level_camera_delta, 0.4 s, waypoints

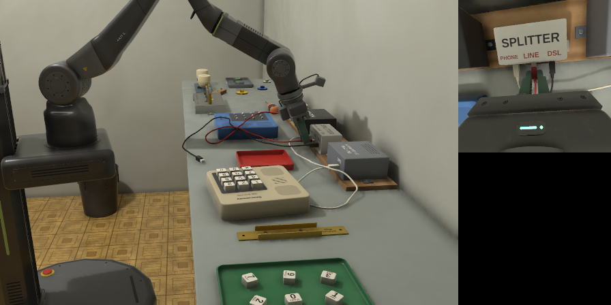R 216 397 1269, 35 93 7, 10 4 -99, 11. Base. Camera 1242, 0 33 94, 100 0 0

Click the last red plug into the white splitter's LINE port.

R507500500500500499489 B500500500
